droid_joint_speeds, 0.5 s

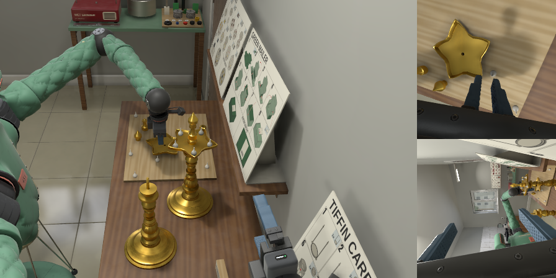R joints 127 79 -97 62 0 98 -160, 625 -750 534, 15 99 7, 17 4 -99, 110. L joints 108 36 -97 118 97 -96 -114, 652 79 122, 8 20 -98, -25 -95 -21, 18. Torso joints 465. Camera 337 -1176 1087, 31 74 -59, 94 -34 5

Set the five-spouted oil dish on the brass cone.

[0.00, 0.00, 0.00, 0.00, 0.00, 0.00, 0.00, 0.00, -0.09, 0.06, -0.10, -0.06, -0.11, 0.04, -0.11, 0.84, 0.000]
